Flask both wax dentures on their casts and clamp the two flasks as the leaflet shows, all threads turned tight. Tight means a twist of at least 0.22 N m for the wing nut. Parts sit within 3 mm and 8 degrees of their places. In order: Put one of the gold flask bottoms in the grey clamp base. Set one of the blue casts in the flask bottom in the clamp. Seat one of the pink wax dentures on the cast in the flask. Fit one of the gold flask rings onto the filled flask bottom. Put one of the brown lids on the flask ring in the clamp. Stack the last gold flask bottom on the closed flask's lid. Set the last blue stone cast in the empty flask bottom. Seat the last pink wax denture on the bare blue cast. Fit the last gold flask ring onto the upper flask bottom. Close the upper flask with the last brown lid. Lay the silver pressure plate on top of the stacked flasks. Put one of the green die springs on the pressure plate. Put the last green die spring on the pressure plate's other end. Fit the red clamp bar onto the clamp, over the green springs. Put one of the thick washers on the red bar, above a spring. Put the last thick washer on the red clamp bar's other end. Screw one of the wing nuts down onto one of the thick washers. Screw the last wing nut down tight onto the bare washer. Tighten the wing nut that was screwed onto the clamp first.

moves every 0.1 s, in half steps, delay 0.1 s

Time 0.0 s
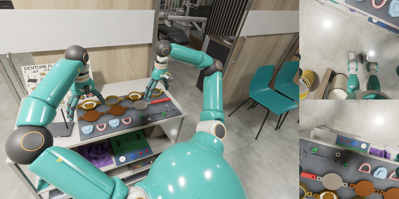C538 R522626428500600500427500432126t500425646i512574647m488574647e589594444 L445621381500600500572500569126t500575645i512426647m488426647e438589312

hold
R501492498e485518517 L503492499e486514511
R501478498e463538537 L503476499e471530526
R501468503502500501500e466524532 L500466500502500501500e476516524
R501468503500500500500e485494512 L497468501e493490510
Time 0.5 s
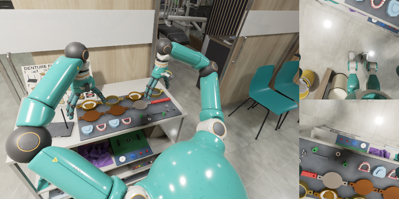C538 R522623428500600500427500432126t500425646i512574647m488574647e586598447 L446617381500600500572500569126t500575645i512426647m488426647e435592315

R501480498e497484501 L500482500e500484504
R498498499 L500498500498500499500
hold
L496502503
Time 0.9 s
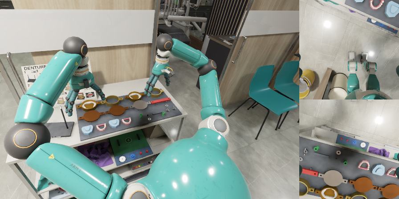C538 R522620428500600500427500432126t500425646i512574647m488574647e584596449 L445614381500600500572500569126t500575645i512426647m488426647e434591316

R500498500
hold
R504500502500502500500 L502502501500498500500t500497501i500501501m500501501
R509506509500504500500 L504510506500490500500t500489504i500509503m500509503
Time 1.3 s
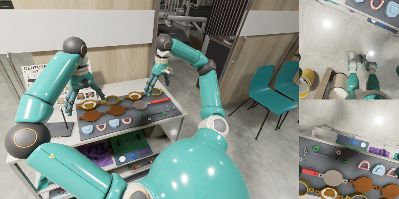C538 R522620428500600500427500432126t500425646i512574647m488574647e584596449 L445614382500600500572500570126t500575645i512426647m488426647e434591317

R519514516500508500500e531500500 L505522516500478500500t500496500i500503500m500503500e506490501
R535522529500514500500e552504500 L508538529500462500500t500489503i500509502m500509502e508490506
R549528541500522500500e566516502 L512552538500446500500t500504498i500497498m500497498e505500516
R560536549500528500500e576528501 L515572550500428500500t500498500i500502500m500502500e502510530
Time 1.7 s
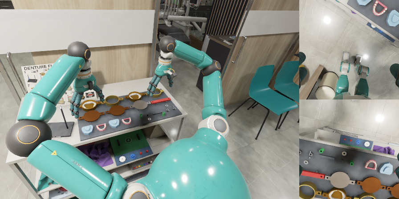C538 R527623433500600500421500439126t500425646i512574647m488574647e590597449 L446621386500600500555500584115t500565648i512433648m488433648e435590317

R571538550500530500500e585530496 L515584562500416500500t500505497i500497498m500497498e504514540
R578538549500532500500 L517594567500406500500e508516549
R581534544500532500500 L519596568500402500500
R584530538500532500500 L519596568502402501500
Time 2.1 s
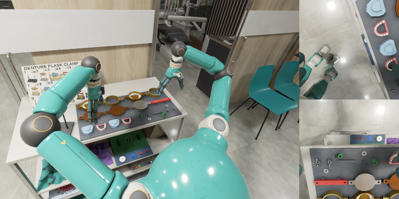C538 R543632443500600500409500459126t500425646i512574647m488574647e608604448 L450640400500600499492501600122t500570646i512431647m488431647e436592326

R586526535500532500500 L519594568502402501500t500501500
R588524530500534500500 L519596568503402499500
R587520522501532498500 L519594568503404499500
R579514516501528498500 L518590565500408500500
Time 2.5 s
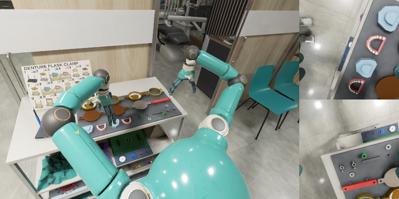C538 R563638450499600500401499483126t500425646i512574647m488574647e627610441 L454662415500600500426500568124t500571645i512430646m488430646e440599340

R563510512500522500500 L515582559500416500500
R543506508498514499500 L513568549502430501500
R523502503499508497500 L510552537502448501500
R509500500501504498500 L506534523502466501500
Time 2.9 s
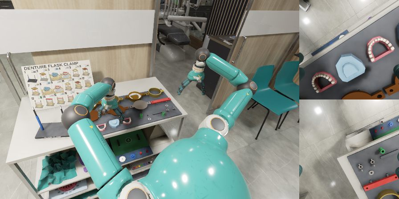C538 R575640453500600499400500497126t500425646i512574647m488574647e639614434 L458678427500600499401500516124t500571645i512430646m488430646e447607353

L503518513502480501500
L502506505500492500500
hold
hold
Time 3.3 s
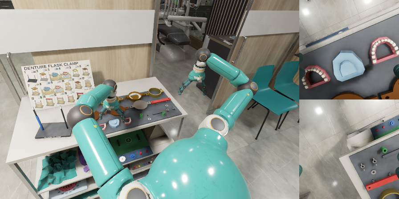C538 R576640453500600500400500498126t500425646i512574647m488574647e639614433 L458682430500600500400500503124t500571645i512430646m488430646e449610357

hold
B505498495
B517495484
L498502504 B530490470
B541486459
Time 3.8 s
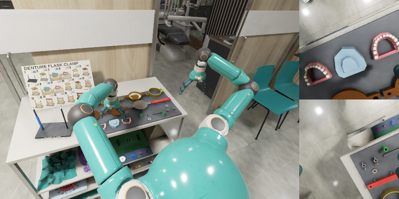C538 R578639454500600500400500500126t500425646i512574647m488574647e640614434 L459681434500600500400500505124t500571645i512430646m488430646e449610362

B550483452
B555481446
B556480444
B553481447
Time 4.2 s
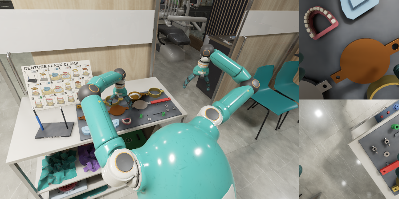C538 R587639471500600500401500515126t500425646i512574647m488574647e647614441 L467682467500600500402500519124t500571645i512430646m488430646e447610397

B547483453
B539487461
B528491472
B514495485
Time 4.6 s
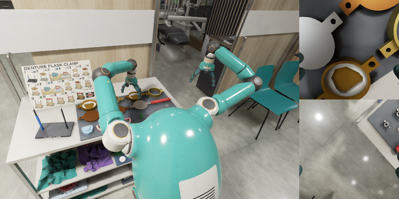C538 R600640486500600500404500529126t500425646i512574647m488574647e654614448 L481682500500600499406500534124t500571645i512430646m488430646e450610433

hold
hold
hold
hold
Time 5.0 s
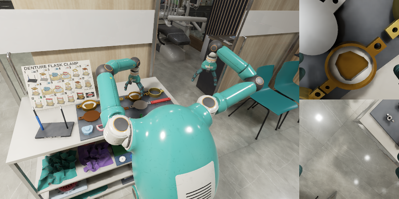C538 R603640488500600500405500532126t500425646i512574647m488574647e656614448 L484682505500600500407500536124t500571645i512430646m488430646e452610440

hold
hold
hold
L501508506
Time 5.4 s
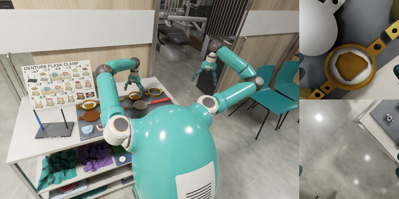C538 R603640488500600500405500532126t500425646i512574647m488574647e656614448 L484682505500600500407500536124t500571645i512430646m488430646e452610439

L504518517
L508532529500498500500
L509542538
L506550527
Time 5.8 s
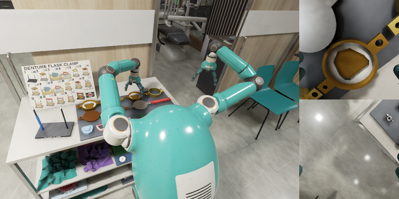C538 R603640488500600500405500532126t500425646i512574647m488574647e656614448 L485686509500600500406500535124t500571645i512430646m488430646e455614442

L504550515
L501538506
L500524502
L500510500
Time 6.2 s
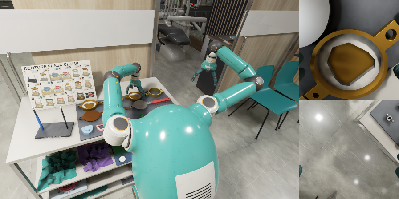C538 R603640488500600500405500532126t500425646i512574647m488574647e656614448 L486696513500600499406500535124t500571645i512430646m488430646e459622445

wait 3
L500500500t500494500i500505500m500505500
hold
Li500505500m500505500
Lt500498500i500505500m500505500
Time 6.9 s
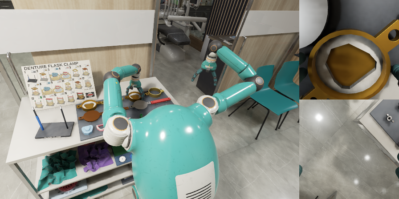C538 R603640488500600500405500532126t500425646i512574647m488574647e656614448 L486697513500600500406500535113t500565645i512435647m488435647e459623445

Lt500498500i500505500m500505500
Lt500497500i500505500m500505500
Lt500497500i500505500m500505500
Lt500497500i500505500m500505500
Lt500497500i500505500m500505500
Lt500499500i500501500m500501500
Lt500488502i500510501m500510501
Lt500474501i500520501m500520501
Lt500464499i500528500m500528500
hold
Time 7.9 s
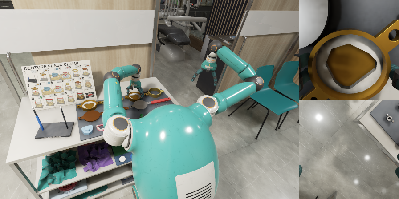C538 R603640488500600500405500532126t500425646i512574647m488574647e656614448 L486697513500600500406500535098t500559646i512444647m488444647e459623445

Lt500464498i500530499m500530499
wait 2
L500488500
L496472497
L487444488
L476426472500502500500
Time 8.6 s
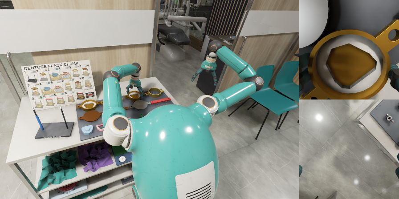C538 R603640488500600500405500532126t500425646i512574647m488574647e656614448 L485694512500600499406500535097t500559646i512445647m488445647e459621445

L452426449500504500500
L431436426500504500500
L423444417500504500500
L423448417498506500500
